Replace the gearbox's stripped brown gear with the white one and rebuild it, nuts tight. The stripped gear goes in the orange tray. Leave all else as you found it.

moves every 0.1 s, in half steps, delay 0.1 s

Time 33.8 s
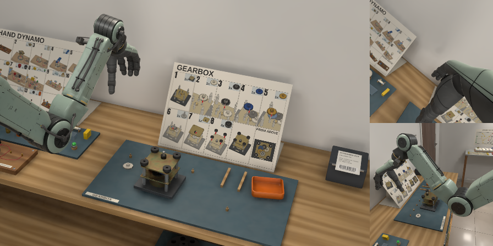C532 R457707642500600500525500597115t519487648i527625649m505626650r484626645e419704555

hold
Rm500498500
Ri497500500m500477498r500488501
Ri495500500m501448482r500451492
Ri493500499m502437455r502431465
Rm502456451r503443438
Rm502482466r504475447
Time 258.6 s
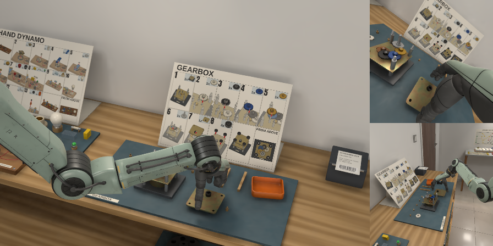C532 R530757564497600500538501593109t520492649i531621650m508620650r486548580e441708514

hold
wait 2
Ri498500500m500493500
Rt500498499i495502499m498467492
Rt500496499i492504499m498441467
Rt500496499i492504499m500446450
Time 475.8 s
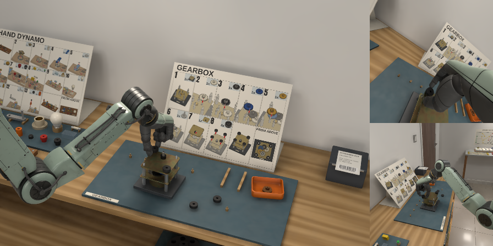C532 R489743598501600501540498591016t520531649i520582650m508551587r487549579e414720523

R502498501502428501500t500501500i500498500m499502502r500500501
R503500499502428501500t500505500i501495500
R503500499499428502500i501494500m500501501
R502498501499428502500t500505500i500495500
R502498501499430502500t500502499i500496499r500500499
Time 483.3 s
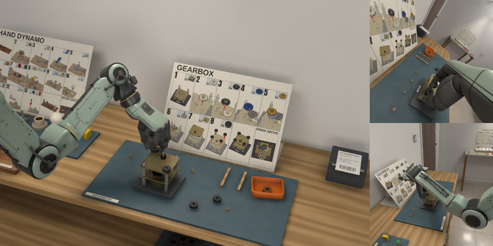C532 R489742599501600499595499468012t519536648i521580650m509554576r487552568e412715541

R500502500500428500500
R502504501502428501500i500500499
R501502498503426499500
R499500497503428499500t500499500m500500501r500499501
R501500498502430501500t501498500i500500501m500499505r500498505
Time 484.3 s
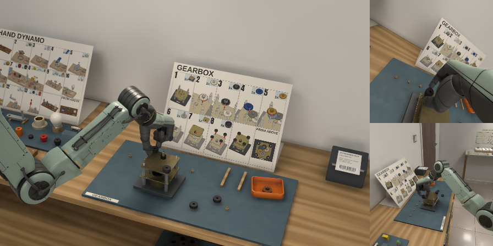C532 R489743598501600501550499587015t519532648i521580650m509553583r487549574e413721523

R502498501502428501500r500499504
R503500499499428502500i500498500m500500506r500500503
R503500499499428502500t500503501i501495500m500500505r500500502
R502500501501428503500i501495500
R502500501501428503500t500504500
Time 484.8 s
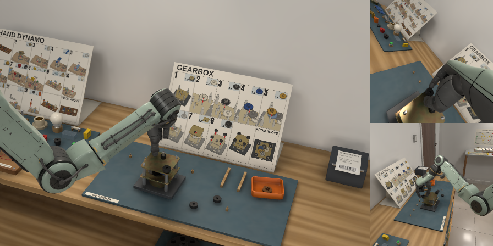C532 R489743599500600502483498599012t519533649i521578650m508552589r487548579e427714526

R500498500500434500500t500502499i500497499
R500498500500484500500t501506498i501492498m500500498r500500498
R500498500499542502500t501512497i502486496m500500496r500500496
R498498496500568500500t501514496i502485495
R498500496500572500500t501514496i502485495m500500496r500500496
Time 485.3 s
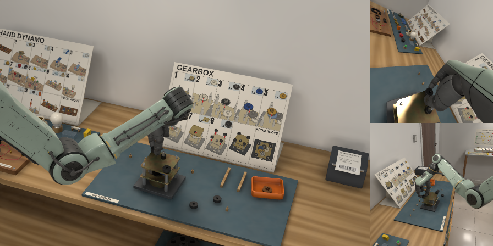C532 R489743599499600501471498596009t519536648i521576650m508552586r487548577e434709530

R498500499500574500500m500500496r500500497
R498498499498574499500t503513497m500500496r500500497
R498498499499574497500m500500496r500501497
R497498498501572498500
R497498498501572498500m500500496r500501497
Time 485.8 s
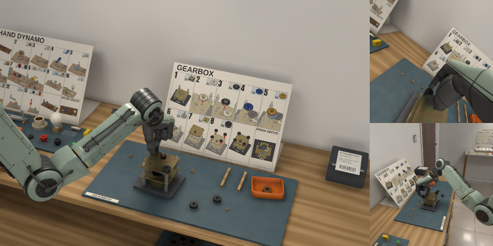C532 R489743599500600501539499592008t518537648i521576650m508553580r487549572e418719523

R498500499498570499500
R497498501498570499500t503513497m500501497r500501497
R497498501498570499500
R497498501498570499500
R497498501498572499500t503513496r500501499
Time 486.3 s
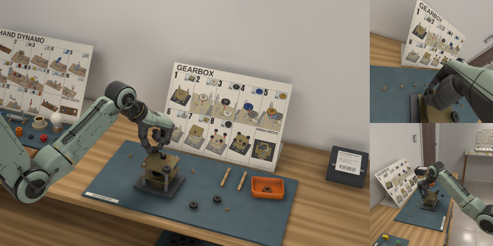C532 R489743599500600501585499553009t519537648i521576650m508553576r487550568e409721524

R497498501499574497500
R497498501498572499500
R497498501498572499500
R499498502498574499500t502511497i502486496
R498498503498574499500t501505499i501494499
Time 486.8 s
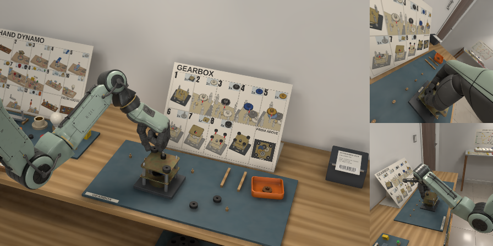C532 R489743598501600500598499480009t520537648i521576650m508554576r487551567e409718534

R498498503497572501500t500501500i500501500
R499498502497550501500t500499500
R499498502498522499500
Rt501499500i500500499
Rt501498500i500501500
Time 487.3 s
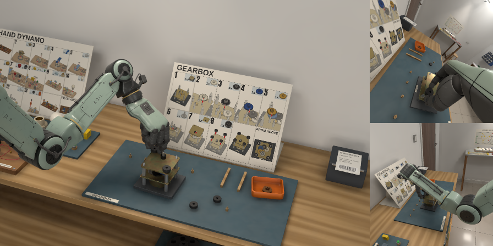C532 R489743599502600499580498440011t519535648i521579650m508554576r487551567e414711546

Rt500498500i499502500
R498498499500478500500
R498496499502448501500i500501500
R499498497502432501500t500499500m500499503r500499503
R499498497500428500500m500499506r500498505
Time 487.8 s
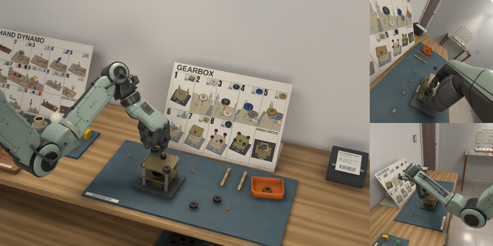C532 R489742599501600499593499462014t520533648i520581650m508553576r487551567e412714542

R499502497500426500500t500499500m500499506r500498506
R500504500502428501500t500499500m500500503r500499504
R500504500503428499500m500500503r500500503
R501500498503428499500
R501500498502428501500m500500503r500500503
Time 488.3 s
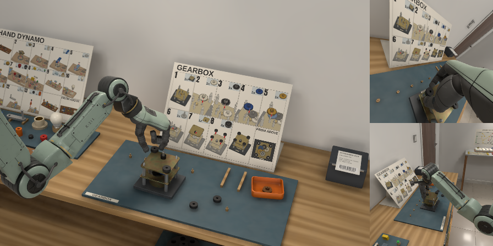C532 R488743599501600500595499531015t519532648i520581650m508552583r487549574e408721528

R501500498502430501500m500500503r500499503
R501500498503432499500r500499503
R503500499502432501500t500499500m500500503
R503500499502430501500r500500502
R503500499502430501500m500501503
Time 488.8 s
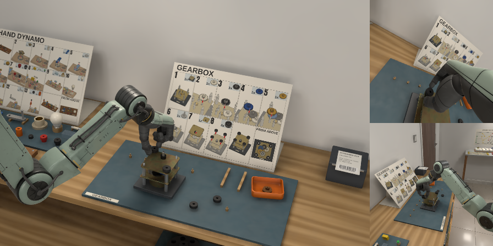C532 R489743598501600501555499584015t519532648i520581650m508552587r487548578e412721523

R503500499501430503500
R502500501501428503500
R502500501500428500500t500503500i500497500
R500500500500428500500t500504500i500495500
R500500500501428503500i500495500
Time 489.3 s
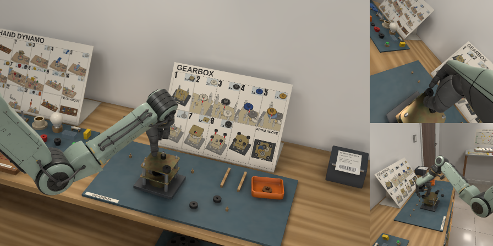C532 R489743599501600502489498599014t519533648i521580650m508553590r487548579e426715526

R502500501499428502500t500503500
R503498499i500497499
R500498500499520502500t501507498i502491497m500500497r500500498
R497498498499560502500t501512497i502486496m500499496r500500496
R498498496500572500500t501513496i502486496
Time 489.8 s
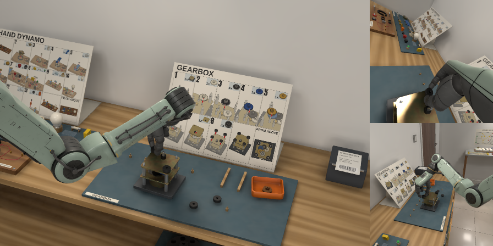C532 R489743599499600501466498594010t519536648i521576650m508553588r487548578e435708530

R497498498500574500500t503513497i502486496m500500496r500500496
R498498499500574500500i502485496m500500496r500500497
R498498499501574498500m500500496r500500497
R497498498499574497500m500500496r500501497
R497498498498572499500m500500496r500501497
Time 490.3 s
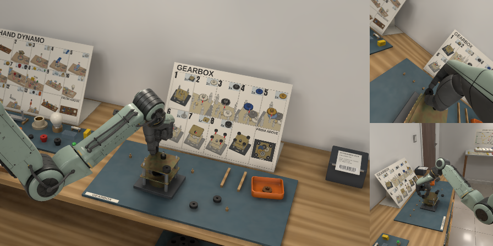C532 R489743599500600502534498594008t518537648i521576650m509552582r487549572e419718524

R498500499500570500500
R498500499500570500500m500500497r500501497
R496498500498570499500
R496498500498570499500m500501498r500501498
R496500500498572499500
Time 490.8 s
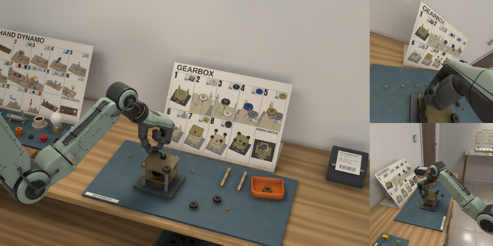C532 R489743599500600501585499552008t519537648i521576650m509553577r487550568e409721524

R497500501498574499500
R497498501498574499500
R497498501498572499500
R497500501497572501500
R497498501497574501500t502507498i502491498r500501500
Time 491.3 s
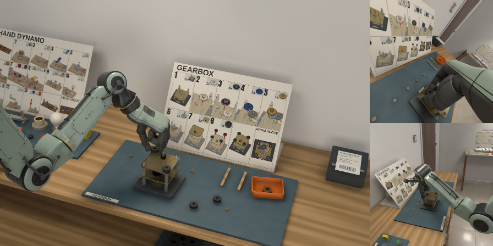C532 R489743599501600501599499486008t519537648i521576650m509553576r487551568e409719533

R497498501497574501500t500501500i500499500r500501500
R497498501497550501500t499500500i500501500r500499500
R497496501498494499500t500499500r500499500
R498494499500446500500i499500500
R498496496500430500500t501499500i500500499
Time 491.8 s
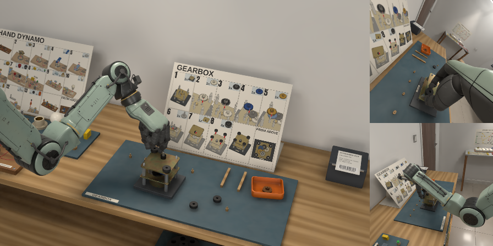C532 R489743599501600499591499457011t519536648i520579651m509553576r487550568e413713543

R499500497500428500500t500497500i500502499
R500504500500426500500
R500504500503428499500
R501502498503428499500t500499500m500500502r500500502
R501500498502428501500t500499500m500499507r500499506
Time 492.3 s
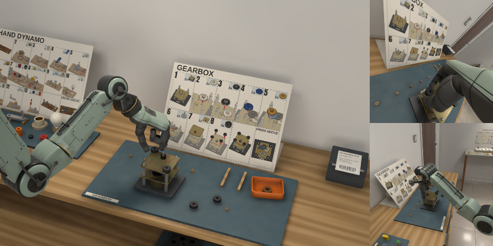C532 R488743599501600500597499526015t519533648i520581650m509553576r487550568e408720529

R501500498502430501500m500498509r500499506
R501502498502432501500m499499508r500499507
R501502498502432501500m499500503r500499506
R502500501502430501500m500500503r500499505
R502498501502430501500t501499500m500500503
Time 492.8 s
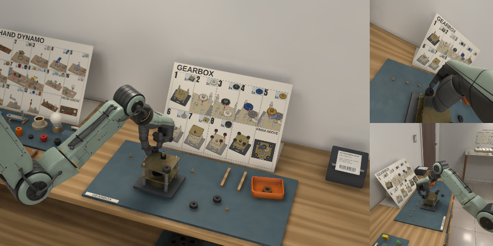C532 R489743598501600501559499581015t519532648i520582650m508552586r487549578e411721523

R503498499502428501500
R501500498502428501500t500499500m500501502
R503500499501428503500t500501500i500499500
R502500501499428502500t500504500i500496500
R502500501499428502500
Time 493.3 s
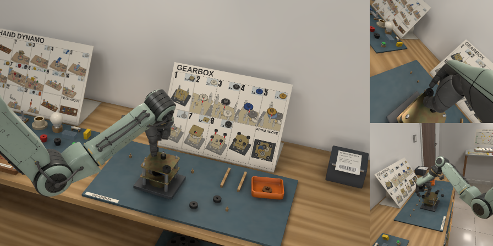C532 R489743598500600502494498600015t520532648i520581650m508552589r487548579e424715525

R500500500499428502500t500504500i500496500
R500498500500442500500t500499500i500499500
R500498500500496500500t500504499i501495499m500500499r500500499
R500500500499548502500t501510497i502490497m500500496r500500497
R497500498499570502500t501514496i502486496r500500496
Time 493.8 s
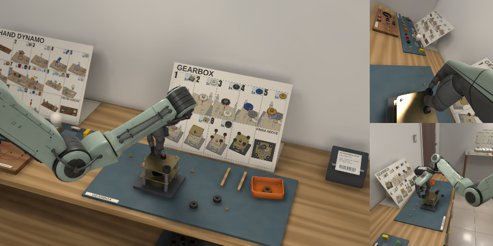C532 R489743599499600502461498592010t519535648i521577650m508552589r487548579e436708531

R497498498500574500500m500500496r500500496
R498500499500574500500t503513497m500500496r500500497
R498500499500572500500t504512497m500500496r500500497
R498498499499572497500m500500496r500501497
R498498499499574497500t504512497m500500496r500501497
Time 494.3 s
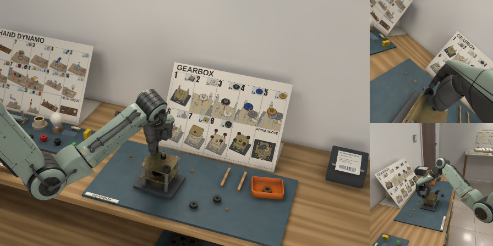C532 R489743599499600502529499596008t518537648i521576650m508552582r487548573e420718524

R498500499500572500500m500500496r500501497
R498498499500570500500
R498498499498570499500m500501497r500501498
R497500501498570499500
R497500501498570499500m500501499r500501498
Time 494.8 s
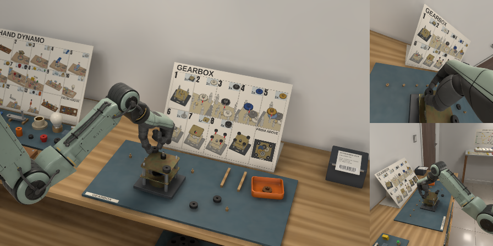C532 R489743599500600502583499556008t519537648i521577650m508553576r487550569e409721523

R497498501498572499500
R497498501498574499500
R497500501498574499500
R497498501497572501500
R497498501497574501500t502509498i501489497r500501500
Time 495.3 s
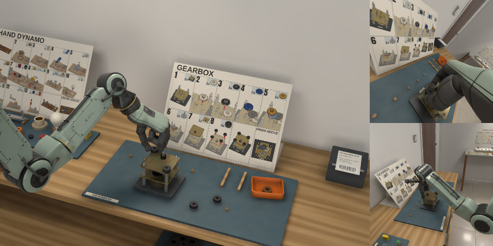C532 R489743599501600501600499491009t519537648i521577650m508554576r487551567e408719532

R497498501497574501500t501503499i501496499
R497498501497570501500t499500500i500501500r500499500
R497498501497546501500t500499500r500499500
Rt500499500
Rt500499500i500500499
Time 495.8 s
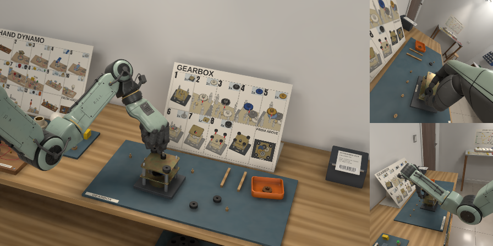C532 R489743599501600499580499440011t519536648i521579650m508554576r487551567e414711546

Rt500498500
R500498500498496499500i500501500
R500498500498472499500t500499500
R500496500500444500500
R499498497500430500500i500499500
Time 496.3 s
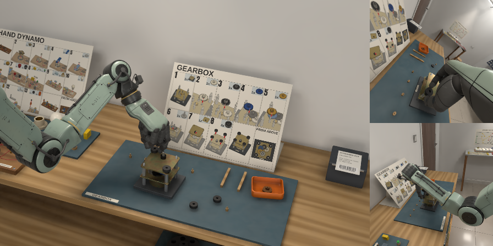C532 R489743599501600498588498453013t519534648i521580650m508554576r487551567e413712544

R499500497503428499500
R501502498503428499500m500500501r500500501
R500504500500428500500
R500504500500428500500
R501502498503428499500
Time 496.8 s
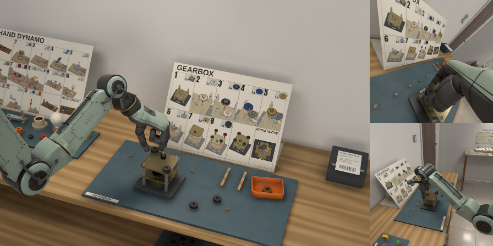C532 R489743599501600499599499513013t519534648i521580650m508554577r487551568e408720530

R501500498503430499500
R501500498502430501500
R501500498502430501500
R503500499502432501500
R500500500501430503500
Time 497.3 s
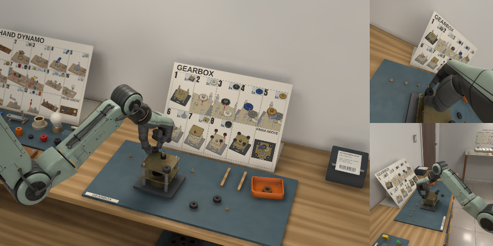C532 R489743598502600501563498577013t519534648i521580650m508554577r487551568e410721523

R500500500501428503500t500499500m500499502r500499502
R503498499502428501500m500499504r500499504
R503498499501428503500t500498501i499501501m499499512r500498511
R503500499499428502500t501502501i500498501
R502500501499428502500t500504500i500495500
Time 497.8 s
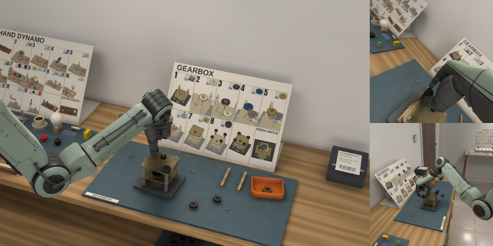C532 R489743598501600502499498600014t519533648i520581650m508552585r487548576e423716525

R502500501501428503500t501502500i501496499
R502500501501430503500t501506499i501492498m500500499r500500499
R500498500500474500500t501512497i502487497m500500496r500500496
R498498499500532500500t500516496i502485496
R497498498500564500500t500515496m500500496r500500496
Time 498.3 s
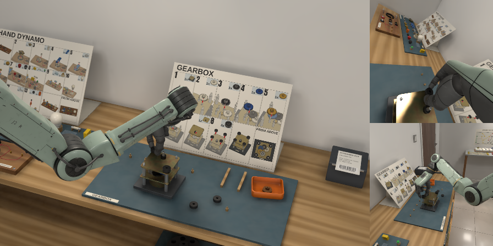C532 R489743599499600502457498590009t520536649i521576650m508552586r487548577e436707531

R498498499500572500500t501511497i501490497m500500496r500500497
R498500499500574500500t503512497i502489497r500500497
R498500499500574500500t504513496i502488496m500500496r500501497
R498498499500572500500i501487496m500500496r500501497
R498498499498572499500t503514496i501486496r500501497
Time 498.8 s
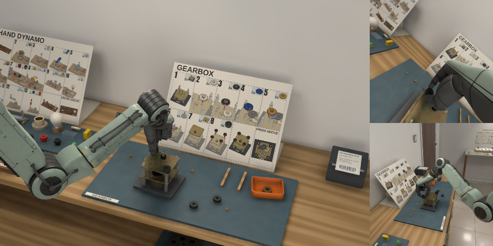C532 R489743598500600502524498597008t519537648i521576650m508553580r487549572e421717524

R498498499499572497500i502485496m500500497r500501497
R497498501499570497500m500501497
R497498501498570499500r500501498
R498498499500570500500r499502499
R498498499501570498500
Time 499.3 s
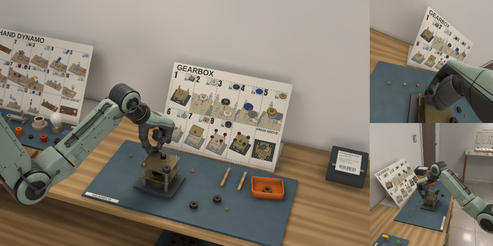C532 R489743599501600501579499561009t519537648i521577650m508554576r487551568e410721523

R497498501498572499500
R497498501498574499500
R497498501498574499500
R497498501497572501500
R499498502497572501500
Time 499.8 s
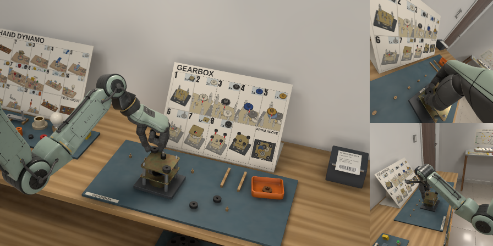C532 R489743599502600501600498496008t520537648i521577650m508554576r486552568e408720531

R499498502497574501500t501507498i501492498
R497498501497574501500t500501500i500501500
R497496501498540499500t500499500
R497494501498480499500i500501500
R499494497499440502500t501499500
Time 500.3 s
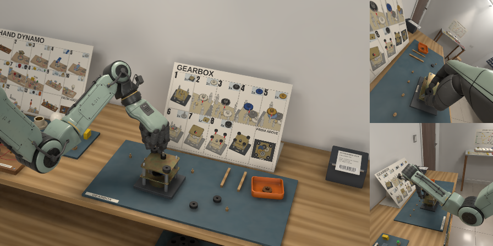C532 R489743599502600499586498449011t519536648i521579651m508554576r486552568e413713544

R498498496499428502500i500500499
R499502497500426500500t500497500i499503500
R500504500503426499500t500497500i499503500
R502504501503428499500
R501502498500428500500t500498500i500500499m500499506r500498505
